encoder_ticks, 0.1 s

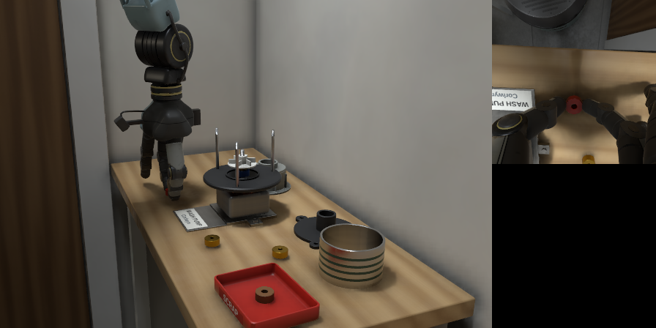R joints -3 29 7 128 -9 24 -57, 551 79 31, 0 -1 -100, 26 96 -1, 22, tips 0 -24 175, 30 105 171, 0 21 178, -30 106 171. Torso joints 517. Camera 51 -839 409, 57 76 -31, 80 -60 0
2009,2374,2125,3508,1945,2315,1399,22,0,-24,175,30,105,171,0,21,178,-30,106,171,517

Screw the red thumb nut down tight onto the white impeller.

2028,2323,2143,3502,1958,2374,1383,7,0,-16,173,30,102,173,0,11,174,-30,101,174,517
